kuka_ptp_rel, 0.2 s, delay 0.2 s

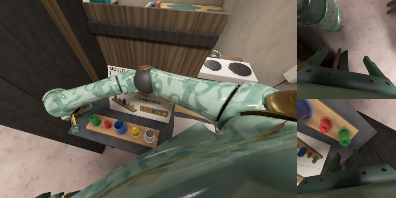R joints 77 -13 -92 68 82 -97 109, 473 145 161, 35 4 -94, -9 100 1, 40. L joints -31 6 19 141 145 136 121, 171 327 65, 0 0 -100, 1 100 0, 110. Torso joints 381. Base. Head -28 55. Camera 115 -33 627, 50 -26 -82, -46 -89 0

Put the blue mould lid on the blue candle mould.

R: PTP_REL {A1 0.27, A2 0.90, A3 0.10, A4 1.46, A5 0.36, A6 -0.46, A7 0.33}
R: GRIP(42.7)
